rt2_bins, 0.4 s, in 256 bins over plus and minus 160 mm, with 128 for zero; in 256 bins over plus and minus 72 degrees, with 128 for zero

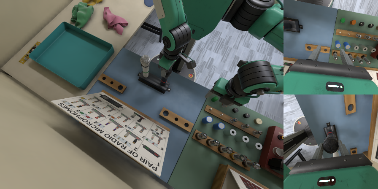R 416 65 202, 1 0 -100, 100 -7 1, 50. L 441 317 211, 1 0 -100, 0 100 0, 67. Base. Camera 735 149 745, -26 -21 -94, -54 84 -4

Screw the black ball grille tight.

0 128 128 128 128 128 128 99 128 128 128 128 128 128 100 128 128 128
